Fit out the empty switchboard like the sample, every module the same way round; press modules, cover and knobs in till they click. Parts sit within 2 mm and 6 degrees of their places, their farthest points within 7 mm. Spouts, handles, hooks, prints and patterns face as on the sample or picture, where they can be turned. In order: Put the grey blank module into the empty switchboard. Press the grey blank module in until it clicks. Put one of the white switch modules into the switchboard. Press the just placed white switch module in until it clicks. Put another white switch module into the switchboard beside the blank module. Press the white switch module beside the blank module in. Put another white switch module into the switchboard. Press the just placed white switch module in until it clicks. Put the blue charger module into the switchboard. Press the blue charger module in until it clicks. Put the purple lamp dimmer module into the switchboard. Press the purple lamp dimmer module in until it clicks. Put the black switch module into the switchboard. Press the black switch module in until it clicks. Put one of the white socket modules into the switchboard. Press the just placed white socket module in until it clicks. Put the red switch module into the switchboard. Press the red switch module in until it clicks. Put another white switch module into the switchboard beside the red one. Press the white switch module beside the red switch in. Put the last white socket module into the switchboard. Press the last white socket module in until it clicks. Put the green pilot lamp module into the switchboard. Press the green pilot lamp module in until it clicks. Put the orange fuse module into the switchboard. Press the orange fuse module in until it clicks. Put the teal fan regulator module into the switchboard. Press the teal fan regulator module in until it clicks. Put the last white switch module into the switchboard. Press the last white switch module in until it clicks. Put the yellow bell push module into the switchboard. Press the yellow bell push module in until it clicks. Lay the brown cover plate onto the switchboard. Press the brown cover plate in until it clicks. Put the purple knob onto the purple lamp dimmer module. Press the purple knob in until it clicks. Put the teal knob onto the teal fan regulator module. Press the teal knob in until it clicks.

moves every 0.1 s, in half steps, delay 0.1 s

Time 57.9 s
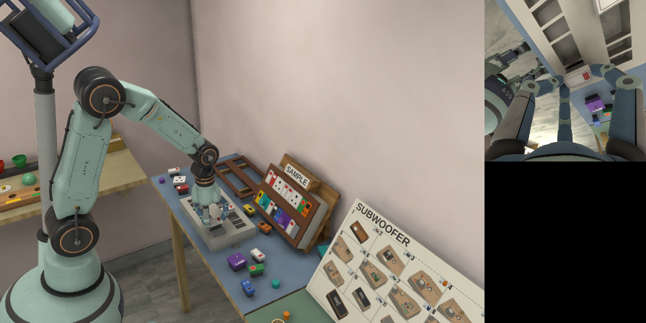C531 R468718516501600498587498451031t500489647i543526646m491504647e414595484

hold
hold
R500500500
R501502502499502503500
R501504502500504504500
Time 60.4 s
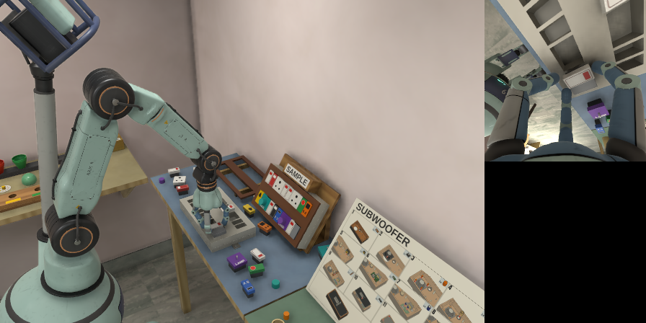C531 R468723516498600497587500450049t500479645i550527648m485512643e418597487

Rt500505502i499501499m502496503
Rt500507501i495498500m505495502
Rt500504500
Ri498499500m503498500
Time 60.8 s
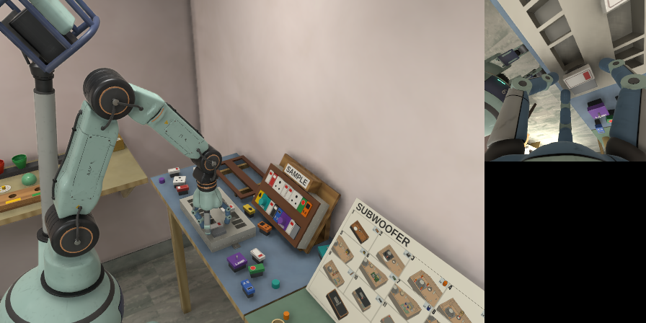C531 R468723516497600497587501450054t500481647i556532647m482511646e418597487

hold
hold
R499482498500516500500
R500464500501536497500
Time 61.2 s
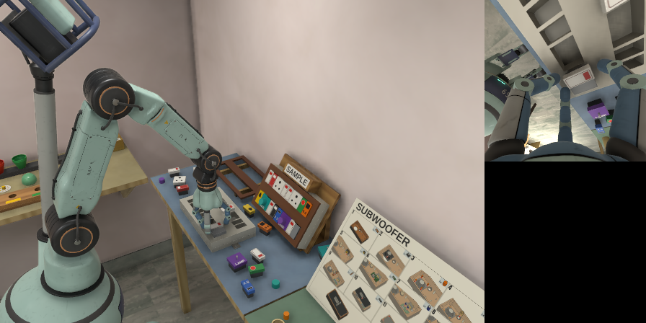C531 R468721516497600497584501446049t500482647i554531647m485509646e417596486

R509466501503568497500
R520480503503594497500
R530494505502608495500
R528504506500606496500
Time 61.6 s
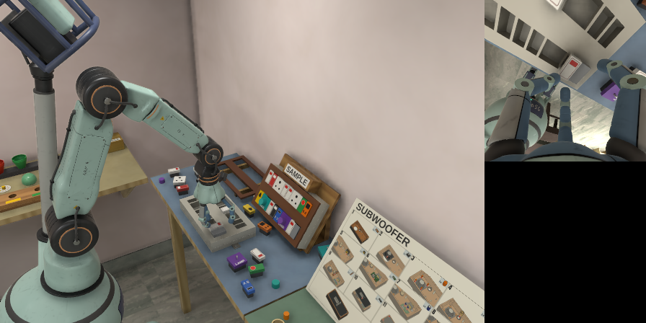C531 R471716516499600500546500411049t500482647i554531647m485509646e415595484

R521512504500588496500
R512520502499560498500
R504528500500530500500
R502536499500510500500
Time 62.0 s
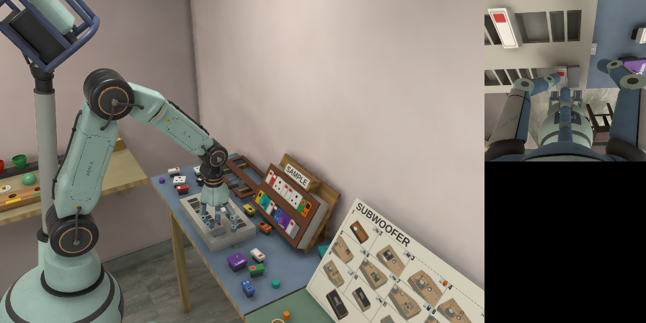C531 R475720517501600500491500400049t500482647i554531647m485509646e418597486

R500536500m499500501
R499540498m496501503
R501536497t500497504m495501505
R500530496t500495505m496499504
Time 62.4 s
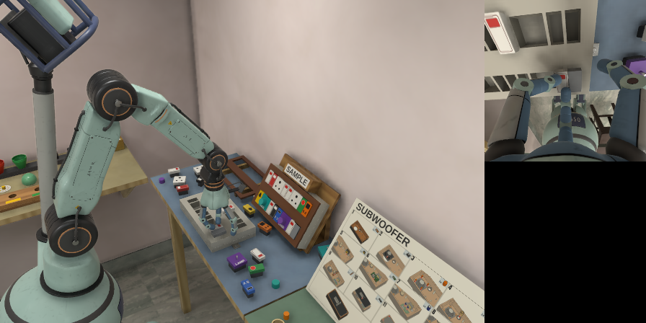C531 R475722517501600501489501401046t500485645i554531647m487509644e420598487

R500508496t500493507m496497504
R501486497t500490506m494497504
R499484498
R498490501t500502496m502502498
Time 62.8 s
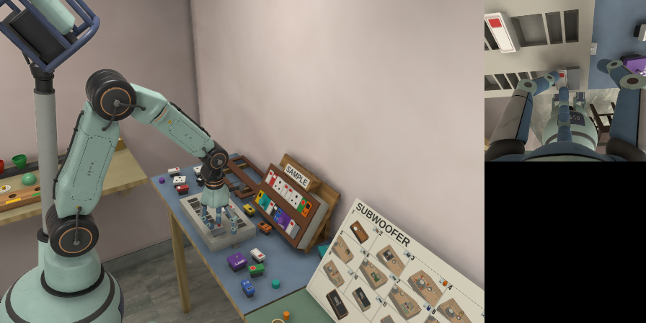C531 R475720517500600500489500401053t500478651i554531647m482506649e419597486

hold
hold
Rt500509499m507497500
hold
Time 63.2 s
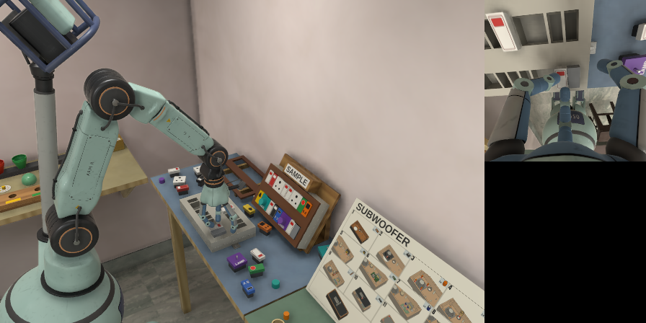C531 R475719517501600500489500401047t500484646i554531647m486508647e418597486

hold
hold
hold
hold
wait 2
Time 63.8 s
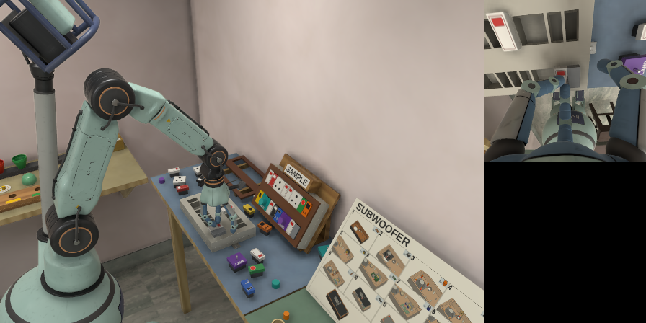C531 R475719517501600500490500401039t500490647i554531647m491505647e418597486

hold
R504486509500494500500
R506472526498484501500
R511472556497464503500
R518482583495446504500
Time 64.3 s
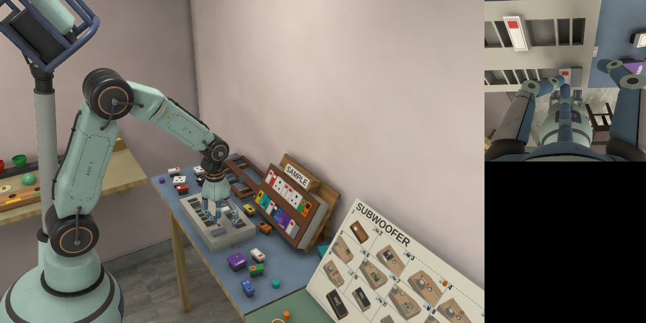C531 R476715523500600499503499400039t500490647i554531647m491505647e419597488

R524492604493434505500
R528498614491430506500
R533500610493434503500
R542500606494442502500
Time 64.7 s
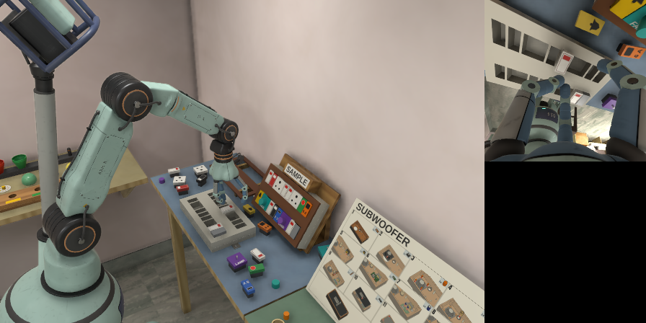C531 R482714546499600492551493414039t500490647i554531647m491505647e427606501

R560500592496458501500
R577504581497472499500
R581520563
R572538545502496499500
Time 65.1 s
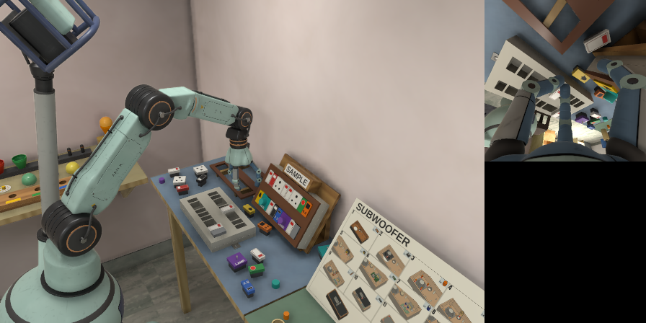C531 R497715564500599488569492428039t500490647i554531647m491505647e438621514

R546544523502500499500
R521540509
R507522501
R502506499
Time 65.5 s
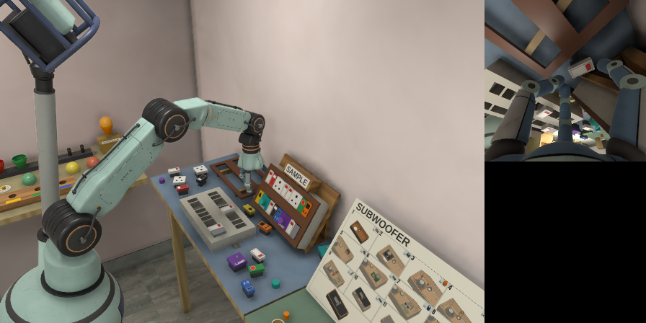C531 R503723567500599489569492428039t500490647i554531647m491505647e443629518

hold
hold
R502514499
R503526497500498500500
R506530493
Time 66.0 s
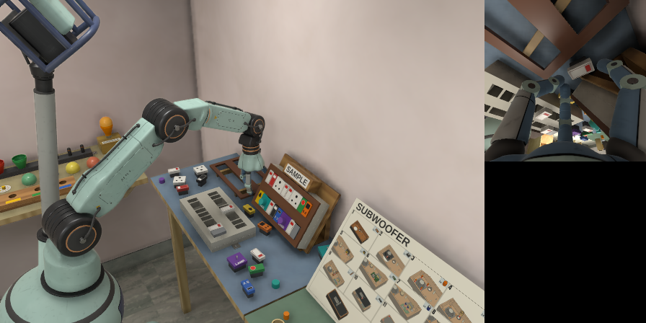C531 R503724567501599489569492428039t500490647i554531647m491505647e443630518

R508526493
R507516495
hold
hold
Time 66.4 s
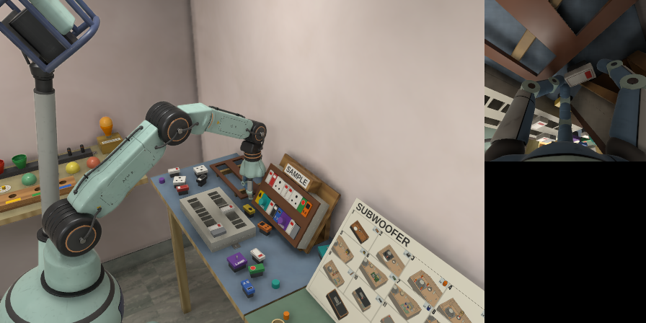C531 R504730565500599489570492429039t500490647i554531647m491505647e445632518

hold
Ri487493500
hold
hold
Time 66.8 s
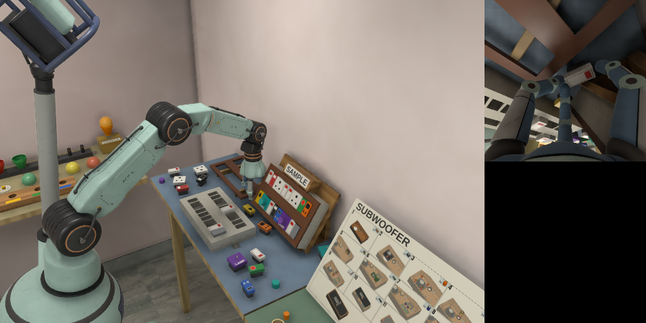C531 R504730565501599489570492429034t500490647i548528647m491505647e445632518

Ri491495499
Rt500501500i487492498m501501499
Ri483490497m502502498
Rt500502500i481488497m503503498
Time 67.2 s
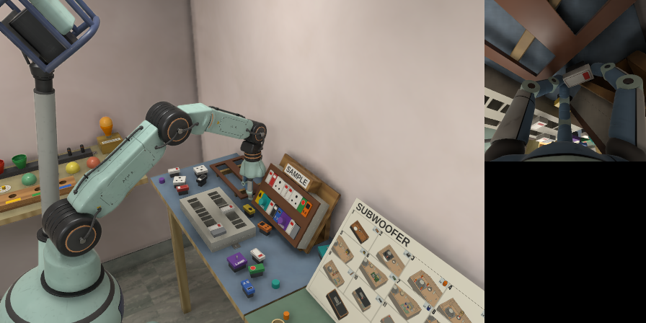C531 R504729565501599489570492429032t500489647i544525646m490504647e445632518

Rt500504499i479487497m505505498
Rt500505497i480487496m506506498
hold
hold
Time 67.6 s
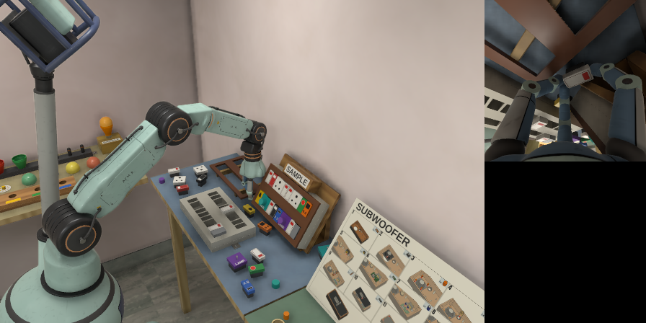C531 R504729565501599489570492429032t500490647i543525646m490505646e445632518

hold
R496496501
R494490500
R496476500
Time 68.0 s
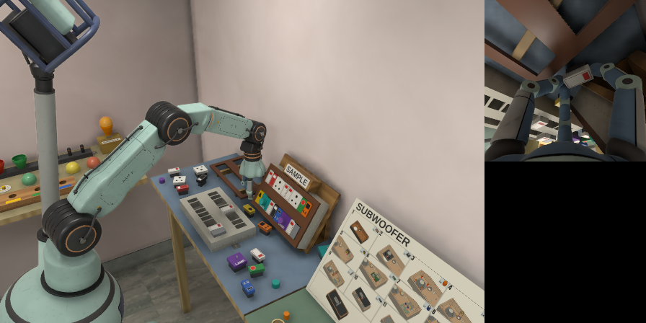C531 R504729566501599489570492429032t500490647i543525646m490505646e445632518

R493462499
R478444487500494500500
R457432472500488500500
R428448453500482500500
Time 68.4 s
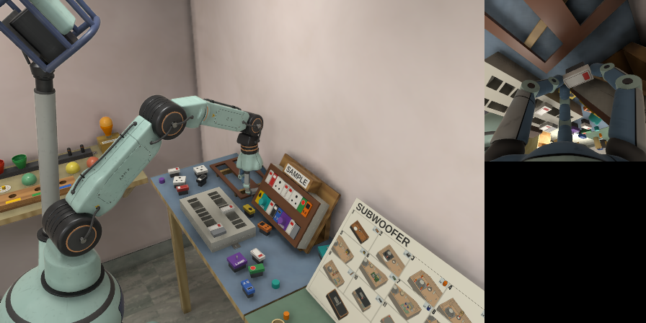C531 R501719564501599489572492431032t500490646i543525646m490505646e442626516

R407478440500478500500
R403496435499476503500
R407504438499476503500
R434514458499482503500
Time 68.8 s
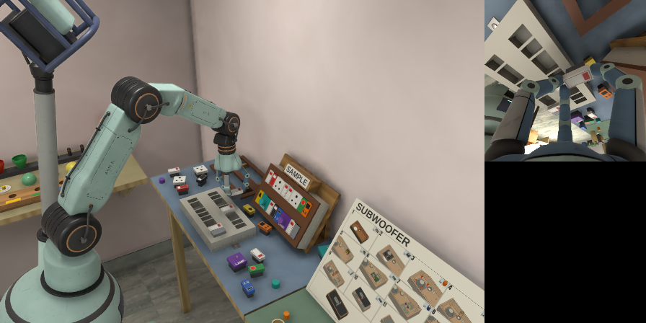C531 R479715550503599490583492445032t500490646i543525646m490505646e426606503

R462518474499490503500
R485514489
R497506497500500500500
hold
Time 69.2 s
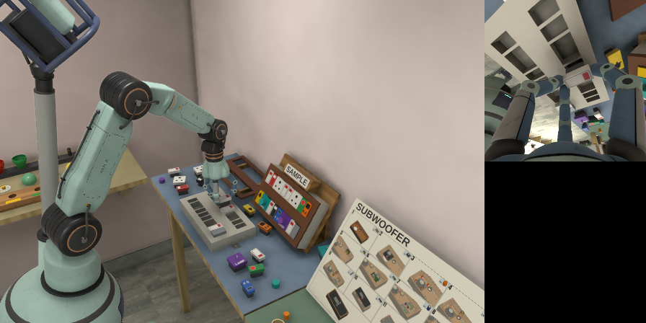C531 R474717546503599490586492449032t500490646i543525646m490505646e424604501

R500500500
R500500500501500502500
R502504499504500505500
R501508497507498506500
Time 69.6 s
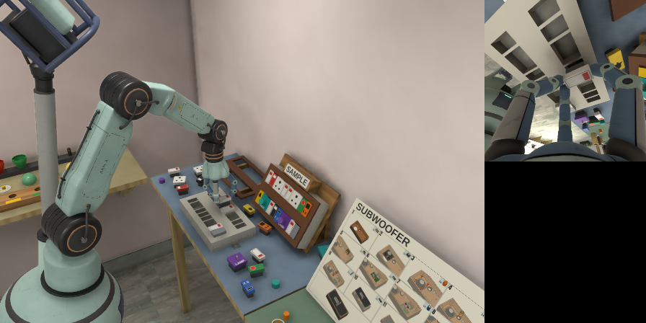C531 R474718546502600491586493449032t500490646i543525646m490505646e424604501

R501510497506498504500
R500510500
R500508500
R500508500
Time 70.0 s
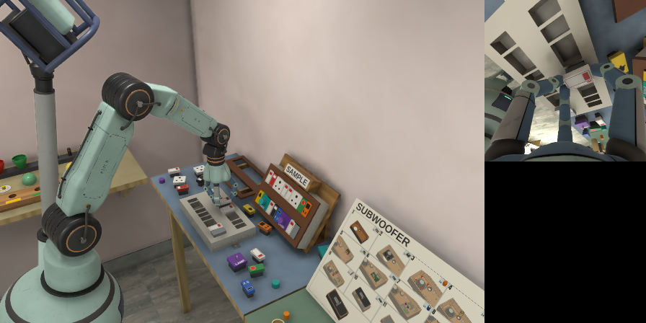C531 R474720546500600494586497450032t500490646i543525646m490505646e425604501

hold
hold
hold
R500516500
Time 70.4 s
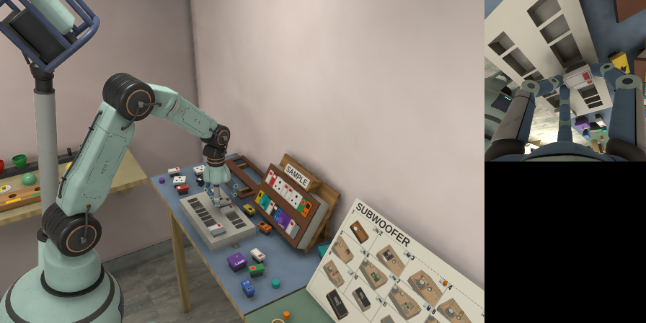C531 R474721546500600494586497450032t500490646i543525646m490505646e425605501

R502528499
hold
R500504500
R500500500t500501501i495497501m502500502
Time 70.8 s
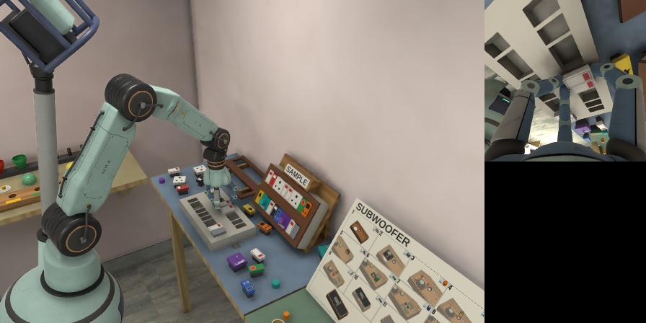C531 R474723546500600494586497450032t500490646i543525646m490505645e426606502

R500500500500500500500i493495501m504500502
Rt500502501i490494501m507500501
Rt500503499i486491499m507501500
Rt500491500i501500501m499504501
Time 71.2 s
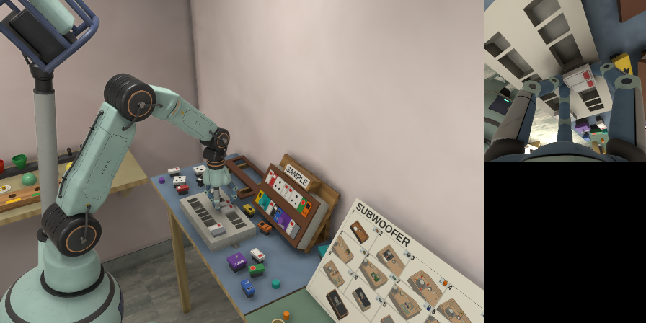C531 R474723546500600494586497450032t500489648i544526648m491504648e426605501

Rt500488497i509505500m494507500
Rt500489496i516509499m492508499
Rt500492498i515509498m492508499
Rt500499501i504502499m492506498
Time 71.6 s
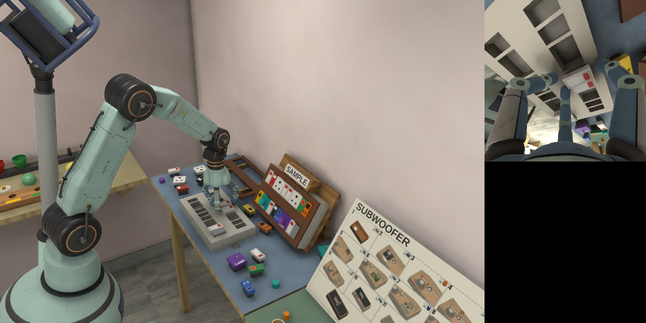C531 R474723546500600494586497450056t500477644i557533647m485510648e426606502

Rt500503503i496498500m499499500
Rt500505502m502497500
Rt500504500
Rt500503500
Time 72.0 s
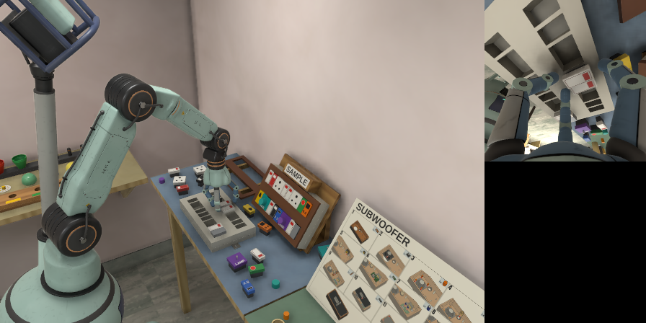C531 R474723546500600494586497450052t500480647i554531647m483510647e426606502

hold
Rt500501500
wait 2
R499480498502486499500
R500462500504466500500
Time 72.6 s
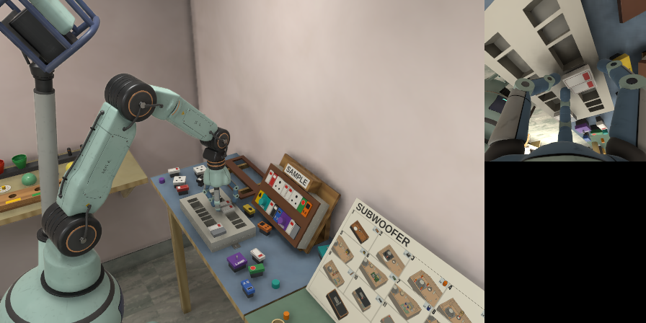C531 R474723546500600494587497451049t500483647i554531647m485509647e426606502

R507466506505434502500
R514480514505406502500
R521494520505394502500
R522504522504396500500
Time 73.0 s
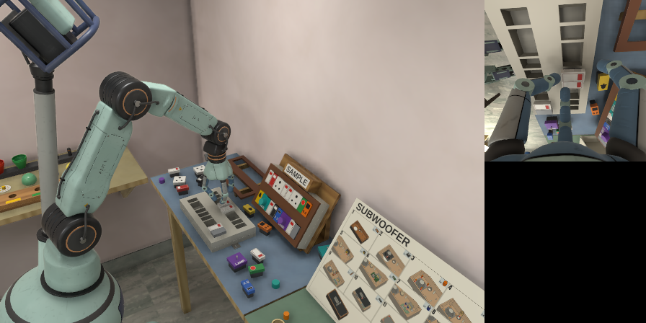C531 R477717549501600499599499513049t500483647i554531647m485509647e425604499

R515512516503418501500
R506518509500442500500
R501528504500470500500
R500536500
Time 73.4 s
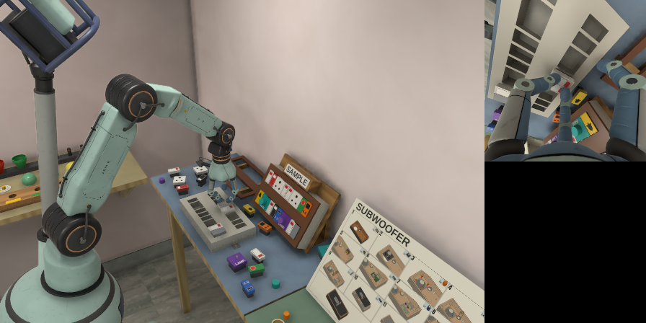C531 R479720551501600500583499555048t500483646i554531647m485509646e427606502

R500538500i500500499
R500542500
R500538500t500497503m497501503
R501532502t500495504m495501504
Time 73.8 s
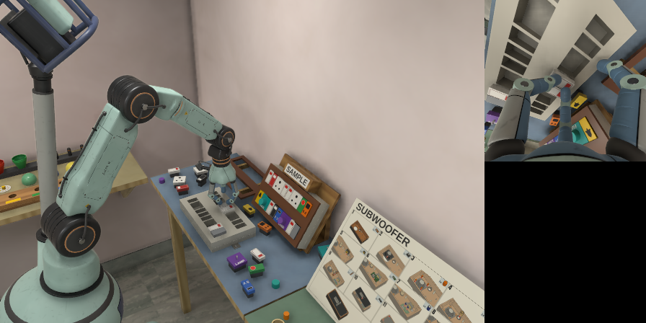C531 R479722551501600500583499556046t500485645i553531647m486509645e428607503

R501510502t500493506
R501486502t500491506m494500504
R500484500
Rt500502497m502500498
